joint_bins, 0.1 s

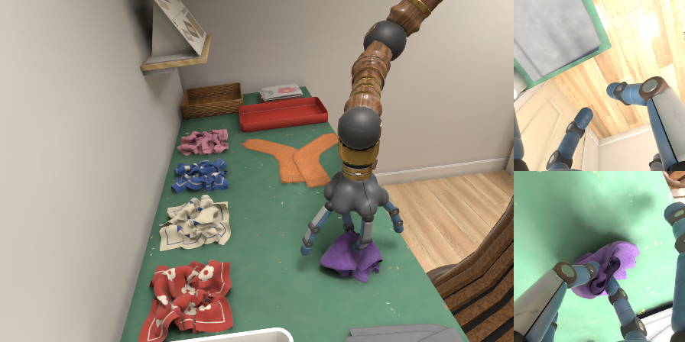R joints 19 41 -90 84 41 -85 -31, 560 68 70, 0 0 -100, -14 99 0, 8, tips 0 -10 180, 115 0 177, -1 18 180, -115 0 177. L joints 102 58 -94 111 59 -98 27, 462 598 268, 0 0 -100, -95 -32 0, 35, tips 0 28 179, 146 0 157, 0 -27 178, -143 0 160. Torso joints 559. Base. Camera 769 649 644, -1 -85 -52, -99 7 -10

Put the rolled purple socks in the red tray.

129 128 128 130 128 126 128 0 128 128 128 128 128 128 128 128 128 128 128 128 128 128 128 128 128 128 128 46 128 128 128 128 128 128 128 128 128 128 128 128 128 128 128 128
